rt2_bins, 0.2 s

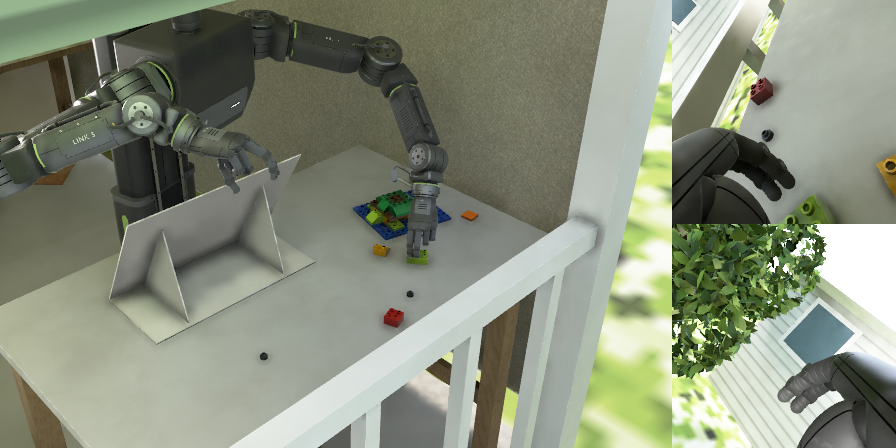R 468 -342 415, 48 13 -87, 84 22 50, 69, tips 13 -1 104, 20 80 105, 5 80 105, -8 34 55, -18 33 50. L 561 119 38, 0 0 -100, -35 94 0, 46, tips 13 -10 104, 20 -69 105, 5 -68 105, -9 -34 55, -18 -33 50. Base. Camera 1178 -1262 1077, -43 72 -55, 86 51 0

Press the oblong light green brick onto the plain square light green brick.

0 128 128 128 128 128 128 37 128 128 128 128 128 128 128 128 128 128 128 128 128 128 128 128 128 120 128 128 128 109 128 128 128 128 128 128 128 128 128 128 128 128 128 128 128 128 128 128
